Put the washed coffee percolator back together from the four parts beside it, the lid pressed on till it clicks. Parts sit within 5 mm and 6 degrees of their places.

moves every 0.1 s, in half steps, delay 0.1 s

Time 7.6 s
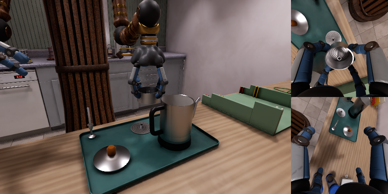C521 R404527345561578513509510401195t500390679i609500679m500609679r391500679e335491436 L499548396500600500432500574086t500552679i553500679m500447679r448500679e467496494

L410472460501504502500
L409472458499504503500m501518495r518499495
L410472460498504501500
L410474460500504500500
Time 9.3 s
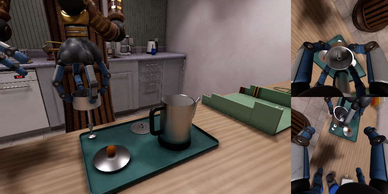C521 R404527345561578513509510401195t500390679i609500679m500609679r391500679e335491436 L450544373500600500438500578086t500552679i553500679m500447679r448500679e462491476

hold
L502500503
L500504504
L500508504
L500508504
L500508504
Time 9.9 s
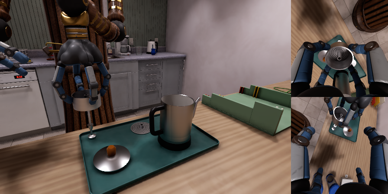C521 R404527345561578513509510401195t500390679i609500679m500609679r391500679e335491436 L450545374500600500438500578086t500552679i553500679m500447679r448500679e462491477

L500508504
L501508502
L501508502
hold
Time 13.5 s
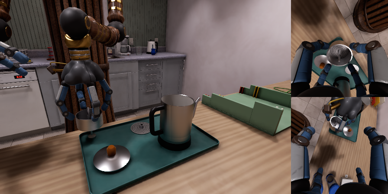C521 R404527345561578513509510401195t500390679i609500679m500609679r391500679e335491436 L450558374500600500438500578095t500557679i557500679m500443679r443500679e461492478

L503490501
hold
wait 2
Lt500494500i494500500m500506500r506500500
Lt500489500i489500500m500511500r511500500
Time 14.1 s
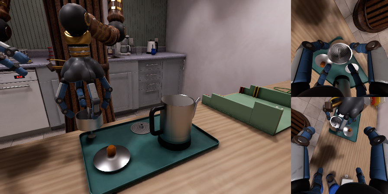C521 R404527345561578513509510401195t500390679i609500679m500609679r391500679e335491436 L450557374500600500438500578095t500557679i557500679m500443679r443500679e461491478

Lt500488500i488500500m500512500r512500500
Lt500488500i488500500m500512500r512500500
Lt500488500i488500500m500513500r512500500
Lt500488500i488500500m500513500r512500500
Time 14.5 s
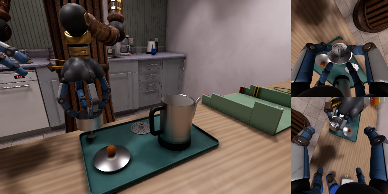C521 R404527345561578513509510401195t500390679i609500679m500609679r391500679e335491436 L450557374500600500438500578067t500542679i544500679m500456679r456500679e461491478

Lt500488500i487500500m500513500r512500500
Lt500488500i487500500m500513500r513500500
Lt500498499i497500499m500503499r503500499
Lt500494497i491500496m500509496r509500496
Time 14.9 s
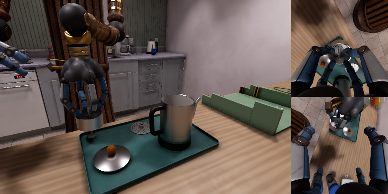C521 R404527345561578513509510401195t500390679i609500679m500609679r391500679e335491436 L450557374500600500438500578037t500527679i529500679m500471680r470500679e461491478

Lt500497500i495500500m500504500r504500500
Lt500497500i495500499m500505499r505500499
Lt500495498i492500496m500509496r508500496
Lt500499501i499500501m500501501r501500501
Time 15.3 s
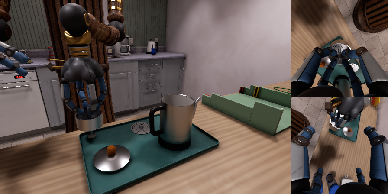C521 R404527345561578513509510401195t500390679i609500679m500609679r391500679e335491436 L450557374500600500438500578028t500524678i524500678m500476678r476500678e461491478

Lt500498499i497500499m500503499r502500499
Lt500502502i505500503m500496503r495500503
Lt500499500i499500500m500501500r501500500
Lt500496498i494500497m500506497r506500497
Lt500500501i501500500m500499500r499500500
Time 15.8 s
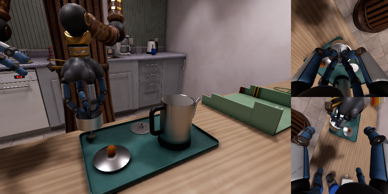C521 R404527345561578513509510401195t500390679i609500679m500609679r391500679e335491436 L450557374500600500438500578022t500522678i521500677m500480677r478500677e461491478

Lt500502501i503500502m500497502r498500502
hold
hold
Lm500499500
Lt500495500i495500500m500505500r505500500
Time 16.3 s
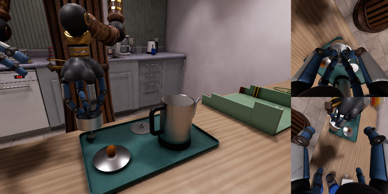C521 R404527345561578513509510401195t500390679i609500679m500609679r391500679e335491436 L450557374500600500438500578027t500524679i524500679m500477679r476500679e461491478

hold
Lt500495500i494500500m500505500r506500500
Lt500495500i494500500m500506500r506500500
Lt500495500i494500500m500506500r506500500
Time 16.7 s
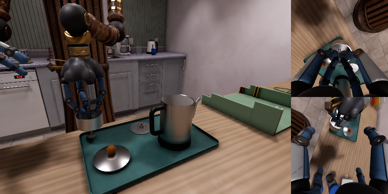C521 R404527345561578513509510401195t500390679i609500679m500609679r391500679e335491436 L450557374500600500438500578016t500518679i518500679m500482679r482500679e461491478

Lt500495500i494500499m500506499r506500499
Lt500495500i494500499m500506499r506500499
Lt500495500i494500500m500506500r506500500
Lt500499500i494500500r505500500
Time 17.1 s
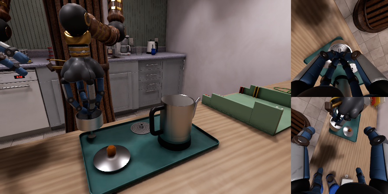C521 R404527345561578513509510401195t500390679i609500679m500609679r391500679e335491436 L450557374500600500438500578005t500513680i513500680m500488680r487500680e461491478

Lt500496498i495500497m500505497r505500497
Lt500491494i487500491m500514491r513500491
Lt500485490i479500485m500521485r521500485
L505484501t500484490i478500485m500522485r522500485
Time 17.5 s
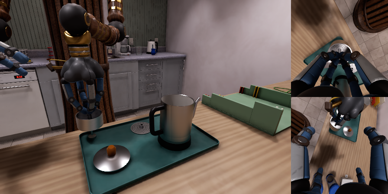C521 R404527345561578513509510401195t500390679i609500679m500609679r391500679e335491436 L450557374500600500438500578002t500511679i511500679m500489679r489500679e461491478

L514460501t500485491r521500486
L533438501e519494489
L558426501
L578424499
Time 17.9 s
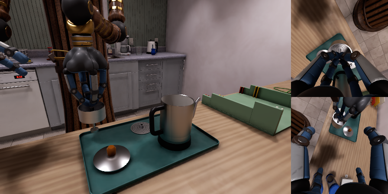C521 R404527345561578513509510401195t500390679i609500679m500609679r391500679e335491436 L457546373500600499438501578002t500511678i511500679m500490679r489500678e464491477

L589430497
L593436497
L596440497
L596442497
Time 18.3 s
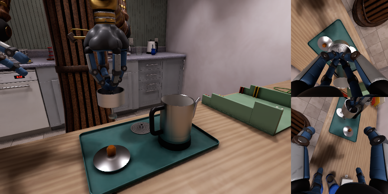C521 R404527345561578513509510401195t500390679i609500679m500609679r391500679e335491436 L477532372500600500438500578002t500511678i511500679m500490679r489500678e470489473

L598442498
L581452499
L551468500
L530480499500502500500e533488485
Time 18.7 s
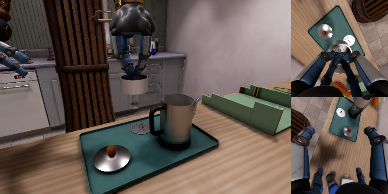C521 R404527345561578513509510401195t500390679i609500679m500609679r391500679e335491436 L494522372500600500438500578002t500511678i511500679m500490679r489500678e476486469

L525482499e556486493
L526484501e561482497
L527486503e554482497
L526484501e545482494
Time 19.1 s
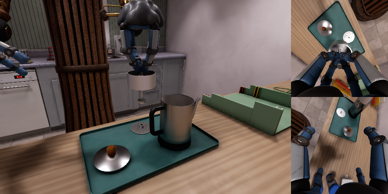C521 R404527345561578513509510401195t500390679i609500679m500609679r391500679e335491436 L500519371500600500438500579002t500511678i511500679m500490679r489500678e488483469

L529482502e547482493
L556466500e568468490
L585456499e585456487
L603456498e577454485
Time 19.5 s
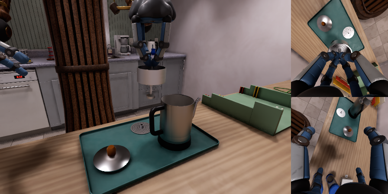C521 R404527345561578513509510401195t500390679i609500679m500609679r391500679e335491436 L511513371500600500438500579002t500511678i511500679m500490679r489500678e501478469

L598470498e556462486
L572496500
L540518502
L515518503
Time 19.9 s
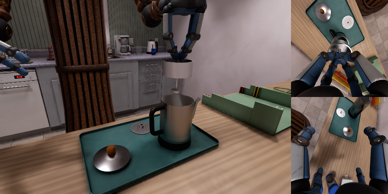C521 R405527345561578513509510401195t500390679i609500679m500609679r391500679e335491436 L528512370499600500438499579002t500511678i511500679m500490679r489500678e509473468

L503504501
hold
hold
hold
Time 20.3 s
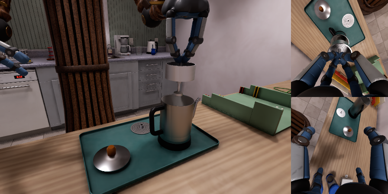C521 R404527345561578513509510401195t500390679i609500679m500609679r391500679e335491436 L528512370500600500438500579002t500511678i511500679m500490679r489500678e509473468

hold
hold
L497498502
hold
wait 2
